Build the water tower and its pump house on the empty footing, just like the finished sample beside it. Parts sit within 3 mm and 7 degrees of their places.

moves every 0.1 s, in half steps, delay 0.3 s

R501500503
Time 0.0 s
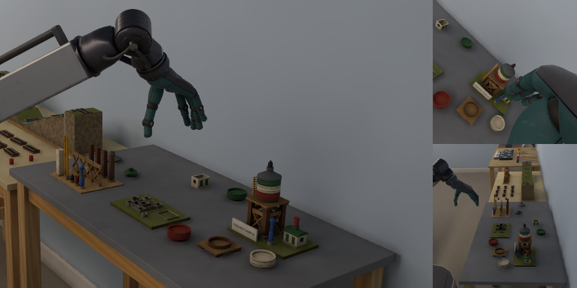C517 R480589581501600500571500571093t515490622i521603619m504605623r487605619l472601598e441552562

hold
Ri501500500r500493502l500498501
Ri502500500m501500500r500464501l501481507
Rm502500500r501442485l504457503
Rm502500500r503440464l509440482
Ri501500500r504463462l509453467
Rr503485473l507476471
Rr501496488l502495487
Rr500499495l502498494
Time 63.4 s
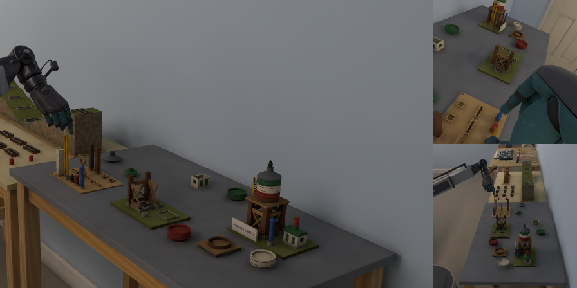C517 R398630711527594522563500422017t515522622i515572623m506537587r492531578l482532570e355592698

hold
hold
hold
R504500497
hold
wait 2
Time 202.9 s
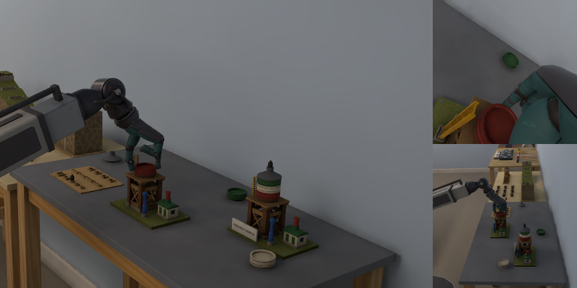C517 R461638664500600498591501541032t515510623i515581623m507533570r492529564l483530557e420596634

Ri500504499m499503510
Rm500502507r500501503l500501503
Ri500501500r500501503l500501502
Rm500501502r500501503l500501502
Rr499501503l500501502
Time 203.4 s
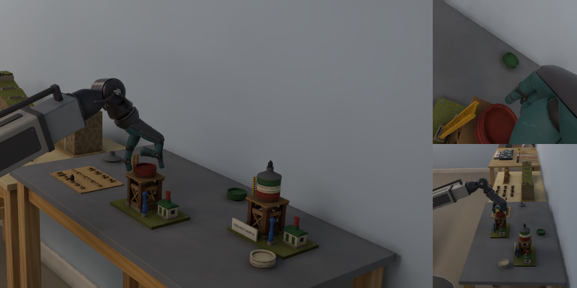C517 R461638664500600498591501541045t515502622i515591622m506535583r492530572l482531565e420596634

Rr500501503l500501502
Rr500500502l500501502
hold
Rr500500501l501500503
R502498501t500498500i500502500
R502484501l500500501
R507470495
R531466471500502500500
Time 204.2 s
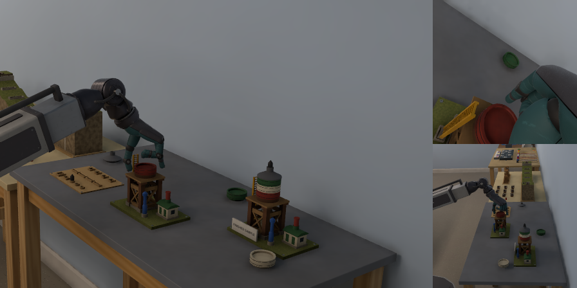C517 R461638664500600498591501541047t515502622i515592622m506536586r492532578l482532570e420596634

R555472445500504500500
R574484428500504500500
R581494423500504500500
R582502421501504498500
R582508421501506498500
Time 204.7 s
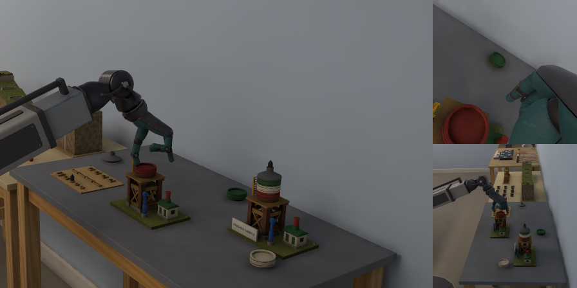C517 R471631654499600499592501539049t515501622i515593621m506536586r492532578l482532570e429590626

R581512423500506500500
R580514424500504500500
R581518423498504499500
R579520422499506497500
R578522423501506498500
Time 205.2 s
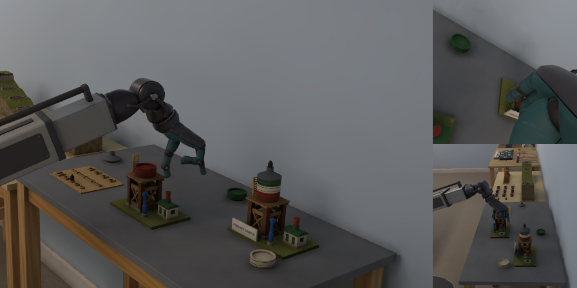C517 R490633635499600499594501535049t515501622i515593621m506536586r492532578l482532570e443591613

R579524422500506500500
R580526424
R576532427499504497500
R576536427501506498500
R574542428
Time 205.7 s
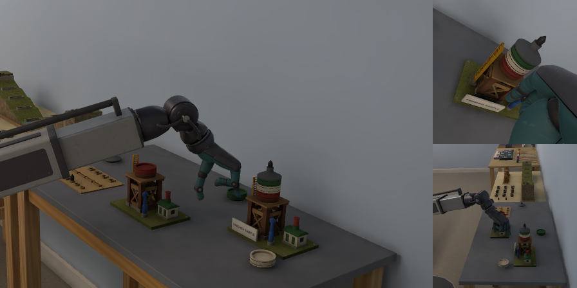C517 R513639612499600500595501531049t515501622i515593621m506536586r492532578l482532570e465596594

R568550434500504500500
R560558441498504499500
R542558459499504497500
R522550480
R507528495
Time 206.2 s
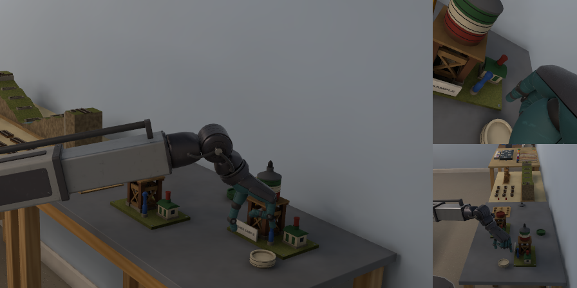C517 R532651594499600500596501527049t515501622i515593621m506536586r492532578l482532570e482606579

hold
hold
hold
hold
R502500501
R501500503
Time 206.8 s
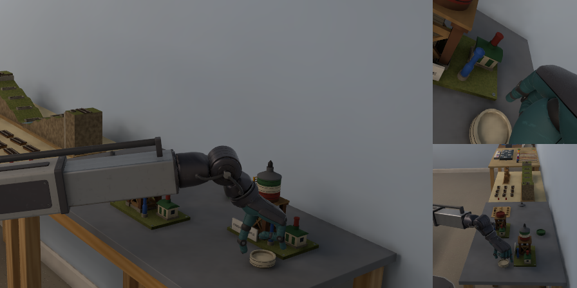C517 R535658591500600500596500526049t515501622i515593621m506536586r492532578l482532570e484612577

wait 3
R498508499t500503500i500497501
R496516498t500507499i500493501
R496518498t500510499i500490501
R498518499t500510500i500490501
R498514499t500502501i500492501
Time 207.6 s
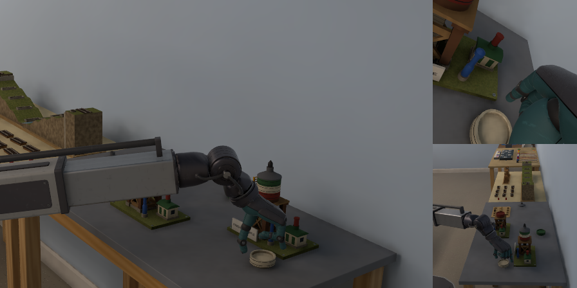C517 R535659591500600500596500526047t515502622i515592622m506536586r492532578l482532570e484614577

R500510500t500502500i500489500m500499498r500499498l501500499
Rt500496500i499500500m500500501r500500499l501500501
Rt500500499i500501500m500500501
Rt500507499i500495500m500499498r500499498l501500499
Rt501514499i502485499m500498496r500499496l501499496
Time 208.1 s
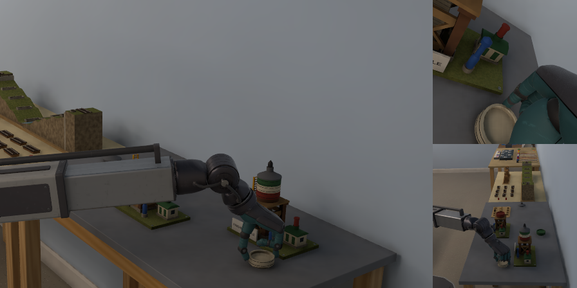C517 R534663590500600500596500526033t515510622i515579623m506536586r492531578l482532570e483616576

Rt501514499i502484499m500498496
Rt501514498i502484498m500498496r500499496l502499496
Rt501515498m500498496r500499496l502500496
Rm500499496r500499496l501499496
Rt500511498i500488499m501499496r500499496l501499496
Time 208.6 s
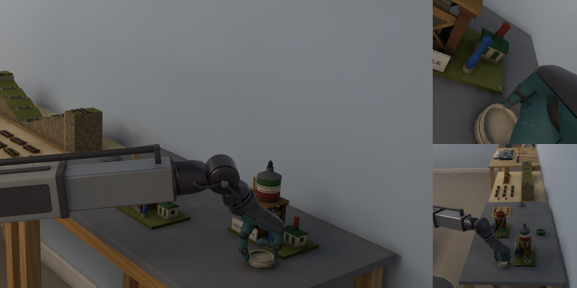C517 R534663590500600500596500526030t515511622i516578623m506534583r492531575l483531566e483616576

Rt500507499i500491500m501499496r500499496l500499496
R502498501t500503499i500494500m500499496r500499496l500500498
R501484503t500501500i500495500m500501498r500500497l500501500
R497466505t500503500i500493500m500501500l500501502
R485440517t500506499i501491500m500501500
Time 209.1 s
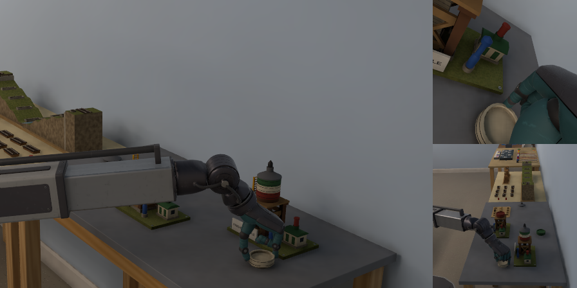C517 R534663590500600500596500526028t515512622i515580623m507532576r492529569l484530560e483616576

R467424533499498502500m500500499r500500498l500500501
R451422551500496500500t500510498i501489499m500500498r500500497l501500500
R440434563500496500500t500513498i501484499m500500498l501500499
R431446572500496500500t500515497i501482498m500500497r500500497l501500499
R427456575499496502500t500512498i501485499r499500497l500500499
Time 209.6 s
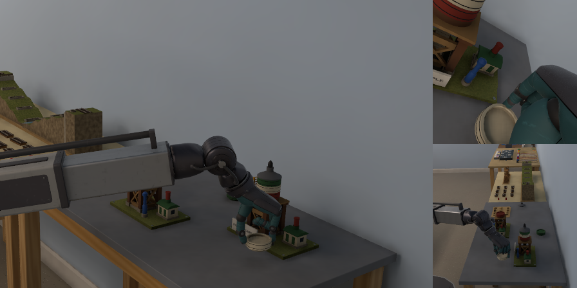C517 R530649595500600500596500527029t516512622i515579623m507533574r492529568l483531560e478603581

R426462577499494502500t500511498i501486499m500500498r499500497l500500499
R424466578t500510498i501487499
R424472578502496501500i501488499m500500499r500500497
R423476579502494501500t500509499l501500500
R423480579501494503500t500507499i502489500
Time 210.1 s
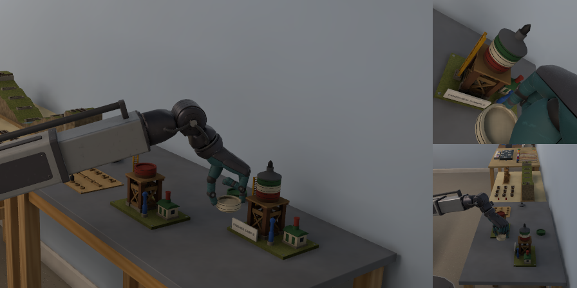C517 R511636614501600499595500531029t515512622i515579623m507533571r492529565l483531557e460593597

R423482579499494502500t499505499i501491500m500500501r500501499l501500502
R423484579500494500500t500504499i501493500m500500503r500501501l501500503
R423486579t500506499i501489499m500500504r499501502l501500504
R422488581501496503500t500512498i501484499
R422492581501494503500t500514498i501482499m500500499r499500498l501500501
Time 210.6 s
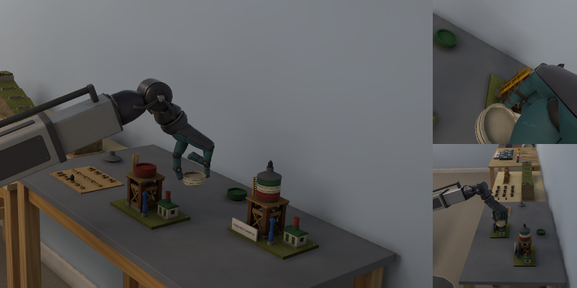C517 R489630635501600499594500535029t515512622i515580623m507533571r492529564l483531557e442589613

R423498579501494503500t500511498i501487499m500500497r500500496l501500499
R426502577502494501500t500509498i501488499
R442510560t501514498i502483499
R460516542m500500499l500501500
R483512520t500511498i501486499
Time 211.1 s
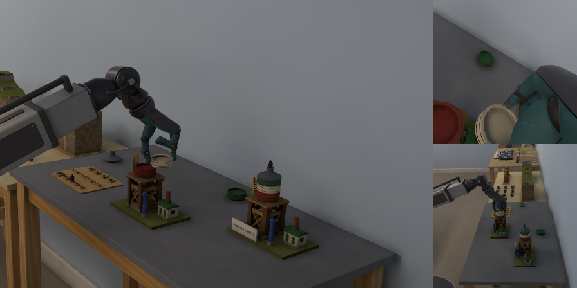C517 R468628656500600500592500539029t515512622i515579623m507533572r492529566l483530558e424588629

R496506507t500514497i501483498m500500499
Rt501515497i502482498l501500500
R503500499
R503498499500498500500t500514498i502484499
Rt500511498i501486499
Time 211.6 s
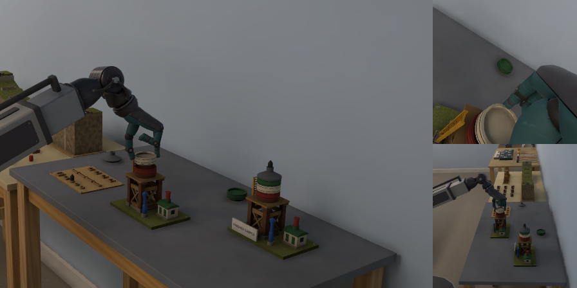C517 R460631664500600500591500540028t515512622i514579623m507533570r492529564l482531557e420590633

R503502499499500502500t500509498i501488499
R504508500496500503500t500510498i501486499
R504510500t500512498i501484499
R502508501t500510498i501487499
R503508499t500508499i501489500
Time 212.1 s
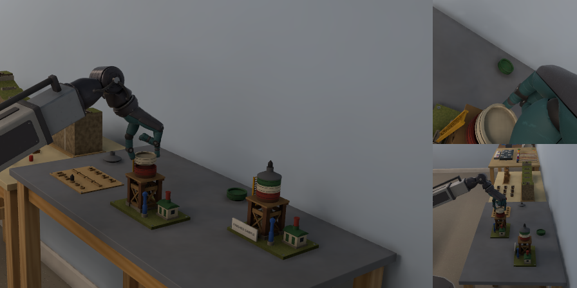C517 R461631664499600500591501541029t515512622i515579623m507533570r492529564l483531557e421590633

R503510499t500512498i502484499
R502510501t500511498i502485499
R502508501t500514497i502482498
R502506501t500515497i501481498
Ri501482498
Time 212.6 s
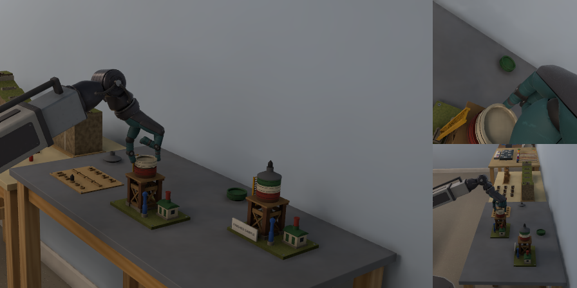C517 R461633664499600499591501541029t515512622i515579623m507533570r492529564l483531557e421592634

Rt500513498i501484499
Rt500511498i502486499
Rt500509498i502488499
Rt500505500i501494500
Rt500500501i499500500r500500501l500500501
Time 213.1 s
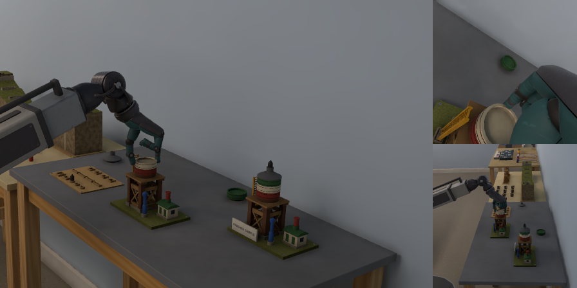C517 R461634664499600499591501541028t515512622i515579623m507533570r492529564l483531557e421593634

Rt500499500i499500500r500500499l500500499
Ri499500500r500500499l501500500
Rt500500499i500501500r500500499l501500500
Rt500499500
Rt500495500i500504500m500500501r500500501l500500501
Rt500492500i500509499m500501508r499501505l499501505
Ri501509499m499501511r499501506l500499507
Rm499502511l500501509
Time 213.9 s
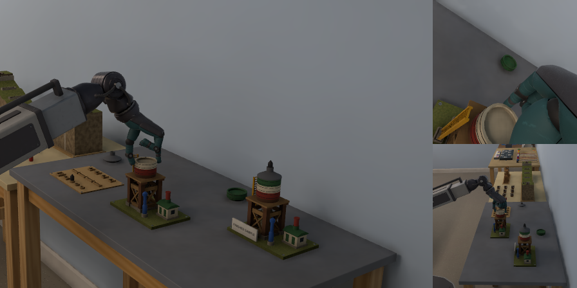C517 R461634664499600499591501541032t515510622i514582623m507533570r492529564l483531556e421593634

Rm499503508r500500506l500501504
Rm500502506r500500505l501500505
Rt500501500r500500505l501500505
Rm500501502r500501503
Rr499501502
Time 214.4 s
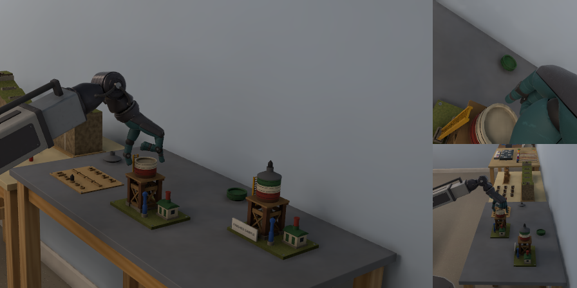C517 R461634664499600499591501541046t515502622i515591622m506535584r492530573l482532565e421593634

Rl500501501
Rl500501501
Rl500501501
hold
R501492498t500498500i500502500
R501478498
R519466507502502501500
